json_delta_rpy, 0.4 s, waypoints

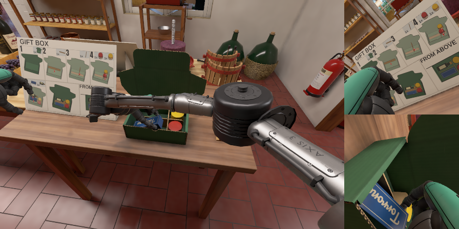R 558 -35 70, -19 -62 -76, 96 -29 0, 29, tips 16 16 125, 16 75 126, 6 45 63, -10 43 56, -22 42 51. L 575 341 192, 26 -3 -96, -96 11 -26, 36, tips 15 -12 124, 15 -81 125, 6 -43 74, -10 -40 66, -22 -39 59. Base. Head -10 35. Camera 150 -15 483, 71 -14 -68, -17 -98 3

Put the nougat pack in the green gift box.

{"right": {"position": {"x": -0.3, "y": 0.1, "z": 51.9}, "rotation": {"roll": 1.7, "pitch": 0.6, "yaw": 3.8}, "grip": 0.39, "thumb": {"thumb_x": -0.4, "thumb_y": -5.8, "thumb_z": 0.0}, "index": {"index_x": 0.0, "index_y": 6.6, "index_z": 0.0}, "middle": {"middle_x": 0.0, "middle_y": -1.0, "middle_z": 5.0}, "ring": {"ring_x": 0.0, "ring_y": -2.0, "ring_z": 4.0}, "little": {"little_x": 1.0, "little_y": -2.5, "little_z": 2.5}}, "left": {"position": {"x": -0.1, "y": -0.2, "z": 0.1}, "grip": 0.38, "thumb": {"thumb_x": 0.0, "thumb_y": -0.2, "thumb_z": 0.0}, "index": {"index_x": 0.0, "index_y": -0.1, "index_z": 0.0}, "middle": {"middle_x": 0.0, "middle_y": 0.1, "middle_z": -0.4}, "ring": {"ring_x": -0.1, "ring_y": -0.4, "ring_z": -0.5}, "little": {"little_x": 0.5, "little_y": 0.0, "little_z": -0.7}}}
